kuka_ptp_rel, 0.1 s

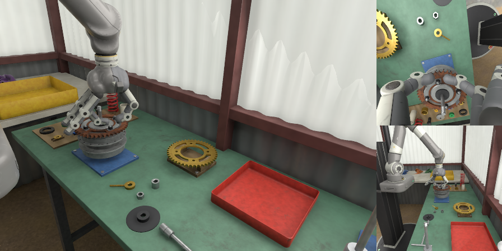R joints -63 15 -56 132 5 49 173, 429 73 912, -1 -1 -100, -98 19 1, 18, tips 0 -22 158, 30 125 157, 0 19 160, -30 125 157. Torso joints 705. Base. Camera 140 -581 1243, 61 66 -44, 75 -66 5

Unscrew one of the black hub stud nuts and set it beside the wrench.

PTP_REL {A1 -4.11, A2 1.96, A3 -3.65, A4 -0.63, A5 2.44, A6 1.45, A7 0.24}
SET_torso({t1 -1.0})
